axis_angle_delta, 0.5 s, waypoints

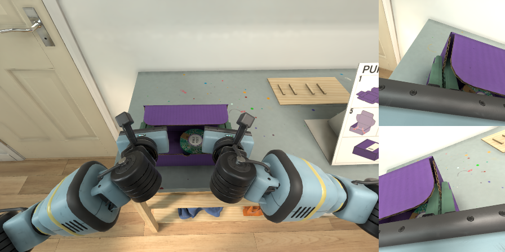R 530 -95 133, 94 -8 -32, -11 -99 -6, 2. L 530 115 133, 94 9 -33, 11 -99 4, 2. Base. Head 0 50. Camera 183 0 525, 65 0 -76, 0 -100 0

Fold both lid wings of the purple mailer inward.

right position: -1.4 0.0 -2.5; rotation: -0.10 -0.99 0.06 15.4; gripper: 0.3
left position: -1.6 0.0 -2.7; rotation: 0.09 -0.99 -0.07 15.2; gripper: 0.3
